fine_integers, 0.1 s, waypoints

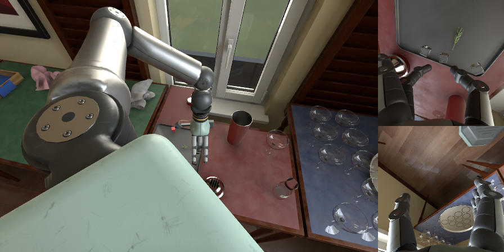R 424 -540 1083, 0 0 -100, 0 100 0, 126, tips 0 -75 145, 23 74 147, 0 74 147, -23 74 147. L 378 347 812, -13 -16 -98, 60 77 -20, 38, tips 0 28 145, 23 -100 132, 0 -27 147, -23 -101 131. Base. Head 52 53. Camera 99 58 1480, 37 47 -80, 79 -62 0
42370,-54044,108267,-3,-31401,-15,12610,0,-7531,14509,2303,7363,14674,0,7363,14674,-2303,7363,14674,37794,34653,81198,-9952,-28849,2938,3761,0,2846,14485,2303,-9965,13183,0,-2685,14667,-2303,-10071,13091,0,0,0,9051,9291

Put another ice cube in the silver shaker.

42413,-54154,108201,-5,-31407,-17,12610,0,-7528,14510,2303,7360,14675,0,7360,14675,-2303,7360,14675,37322,34796,80677,-9998,-28828,2949,3698,0,2821,14473,2303,-10265,12891,0,-2625,14656,-2303,-10200,12971,-23,-29,-10,8988,9286
